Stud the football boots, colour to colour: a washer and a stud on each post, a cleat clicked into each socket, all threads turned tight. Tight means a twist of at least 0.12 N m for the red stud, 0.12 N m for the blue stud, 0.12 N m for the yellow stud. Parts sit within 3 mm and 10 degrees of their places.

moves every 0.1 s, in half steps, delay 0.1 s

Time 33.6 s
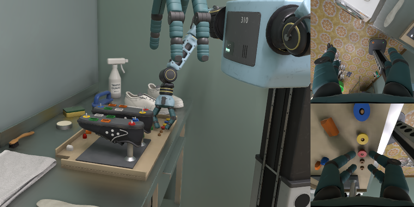C517 R510620572493594467598500478027t519478631i519522631m481521631r481478631e556509614 L508513373500600500477500597112t519566631i519434631m481434631r481566631e584467377

Rt500505500m500496500r500505500
Rt500504499i500494499m500495499r500505499
Rt500509497i500487495m500488496r500512496
Rt500510496i500484493m500486494r500514494
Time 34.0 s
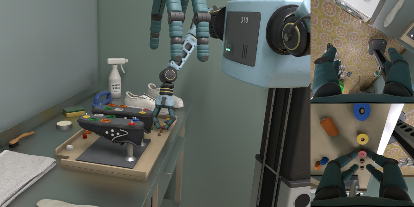C517 R510620572492594466598500478016t519484631i519516631m481516631r481485631e556509614 L508513373500600500477500597112t519566631i519434631m481434631r481566631e584467377

Rt500508497i500488495m500491496r500509496
Rt500506498i500491497m500499500r500501500
R501490502t500505499i500493498m500503502r500497502
R502478499t500503499i500495498m500504502r500496502
